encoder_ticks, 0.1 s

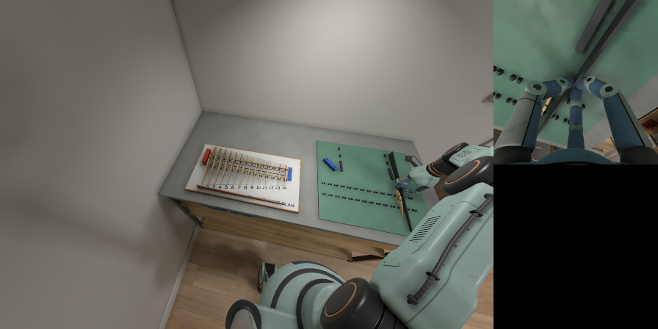R joints 40 68 51 6 59 48, 512 -425 27, 0 5 -100, -2 -100 -5, 0, tips 0 -11 146, 5 4 146, -5 4 146. Torso joints 319. Base. Camera 37 224 737, 53 11 -84, 20 -98 0
2502,2822,2629,2113,2725,2595,0,0,-11,146,5,4,146,-5,4,146,319,0,0,2048

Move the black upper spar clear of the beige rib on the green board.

2503,2812,2635,2113,2729,2595,5,0,4,139,-11,-7,133,12,-7,133,319,0,0,2048
